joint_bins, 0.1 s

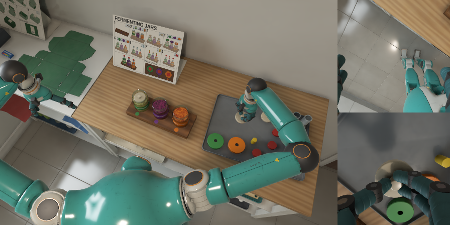R joints 60 107 -59 102 -75 78 -14, 363 -520 121, -1 0 -100, -91 -42 1, 4, tips 0 -11 144, 12 7 144, -12 12 146. L joints 113 80 -69 102 -63 109 -38, 397 272 340, 0 0 -100, 0 -100 0, 126, tips 0 75 145, 12 -74 147, -12 -74 147. Torso joints 479. Base. Camera -73 -181 1088, 46 1 -89, -11 -99 -7

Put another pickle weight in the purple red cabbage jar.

140 118 126 130 125 136 141 0 128 128 128 128 128 128 128 128 128 128 128 128 128 128 128 128 255 128 128 128 128 128 128 128 128 128 128 128 128 128
